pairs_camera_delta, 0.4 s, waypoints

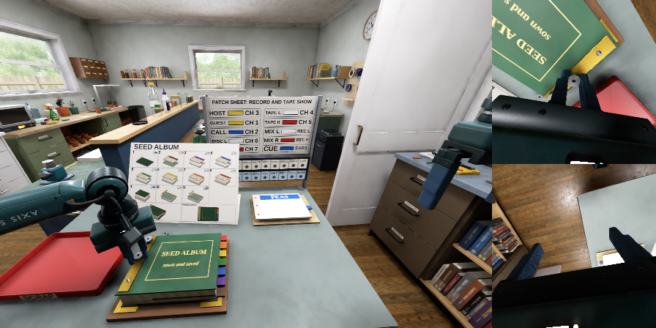R 352 57 275, 0 90 43, -100 2 -4, 110. L -270 229 427, 1 90 44, -83 25 -49, 19. Base. Camera 474, 0 -90 -43

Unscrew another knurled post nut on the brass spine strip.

R: position x=+0 y=+0 z=+0 | L: position x=+0 y=+0 z=+1 rotation rx=-0.5 ry=-50.0 rz=-24.9 grip=-4 | base forward=+0 left=+0 turn_left=+0.0
